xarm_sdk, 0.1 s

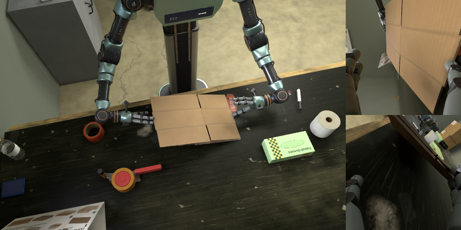R 417 -281 84, 3 95 -32, 70 20 68, 126, tips 0 -75 145, 12 80 144, -12 80 144. L 469 164 87, 0 -99 -14, 0 14 -99, 126, tips 0 77 145, 12 -74 147, -12 -74 147. Base. Camera 1099 -216 1318, -47 4 -88, 19 98 -5
right.set_servo_cartesian([417.2, -280.8, 83.7, 114.8, -41.0, 161.0])
right.set_gripper_position(850)
right.move_thumb(0.0, -75.2, 145.4)
right.move_index(11.5, 80.3, 143.7)
right.move_middle(-11.5, 80.2, 143.8)
left.set_servo_cartesian([468.7, 163.8, 87.0, -97.9, -0.3, 179.9])
left.set_gripper_position(850)
left.move_thumb(0.0, 76.6, 144.7)
left.move_index(11.5, -74.1, 146.5)
left.move_middle(-11.5, -74.1, 146.5)
base.move(0.0, 0.0, 0.0)

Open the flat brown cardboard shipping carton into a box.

right.set_servo_cartesian([422.5, -254.0, 86.0, 108.5, -34.8, 169.4])
right.move_thumb(0.0, -74.9, 145.6)
right.move_index(11.5, 71.0, 147.9)
right.move_middle(-11.5, 64.9, 150.0)
left.set_servo_cartesian([468.3, 159.4, 85.6, -95.1, -0.1, 179.9])
left.move_thumb(0.0, 73.2, 146.6)
base.move(-0.2, 0.2, 0.0)
